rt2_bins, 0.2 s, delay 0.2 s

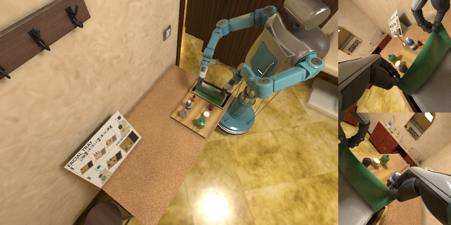R 548 -36 149, 12 12 -99, 58 80 17, 0, tips 17 46 122, 20 58 126, 4 53 123. L 409 102 145, 12 12 -99, -86 -49 -17, 0, tips 15 -43 123, 22 -56 125, 3 -55 124. Base. Camera 995 701 1223, -12 -45 -89, -97 24 1

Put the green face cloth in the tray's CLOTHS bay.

0 124 124 123 130 126 128 255 128 128 128 128 128 128 128 128 128 124 125 123 128 128 128 255 128 128 128 128 128 128 128 128 128 128 128 128
